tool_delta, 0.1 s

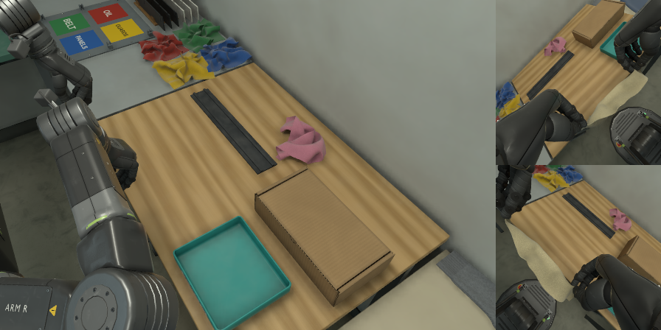R -295 612 493, -38 92 -10, 60 33 73, 0, tips 14 47 121, 22 57 125, 4 55 124, -13 52 122, -28 54 109. L -397 566 651, -29 93 -22, -91 -34 -25, 0, tips 12 -50 122, 21 -47 124, 5 -54 128, -13 -47 122, -27 -49 109. Base. Camera 841, 0 76 65, 100 0 0

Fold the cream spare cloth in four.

R496503522507501499500t504520489i498484493m500493496r500500500 L500497522493501501500t507476486i498516492m500514493l500500500 B500500500
